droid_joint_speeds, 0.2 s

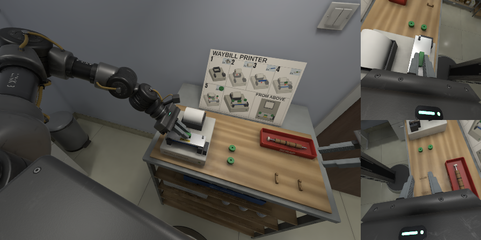R joints 103 57 -108 104 -48 38 -128, 497 -247 201, -9 70 -71, 99 13 0, 36. L joints 99 56 -123 122 -20 8 -110, 451 170 122, 10 -74 -67, -99 -13 0, 12. Torso joints 732. Base. Camera 120 34 606, 60 29 -75, 44 -90 0

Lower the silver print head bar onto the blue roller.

[0.00, 0.00, 0.00, 0.01, 0.00, 0.00, 0.00, 0.67, -0.01, 0.00, 0.00, 0.00, 0.01, 0.00, -0.02, 0.73, 0.000, 0.000, 0.000, 0.00]
